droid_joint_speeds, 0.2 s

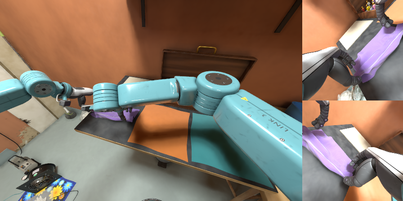R joints 100 -7 -92 88 -127 97 -75, 498 99 51, 0 1 -100, 98 -20 0, 38, tips 15 20 124, 21 73 125, 4 73 125. L joints 95 65 -86 106 77 -53 17, 561 279 50, 0 0 -100, -89 46 0, 38, tips 15 -20 124, 21 -73 125, 5 -73 125. Torso joints 227. Base. Head -3 43. Camera 184 -4 426, 73 -4 -68, -5 -100 0

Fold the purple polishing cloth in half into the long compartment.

[0.06, 0.14, 0.02, -0.16, 0.02, -0.17, -0.25, 0.60, 0.000, 0.000, 0.000, 0.000, 0.000, 0.000, 0.000, 0.000, 0.000, 0.04, -0.28, 0.05, -0.33, 0.06, -0.07, -0.08, 0.60, 0.000, 0.000, 0.000, 0.000, 0.000, 0.000, 0.000, 0.000, 0.000, 0.000, 0.000, 0.000, 0.00, 0.00, 0.00]
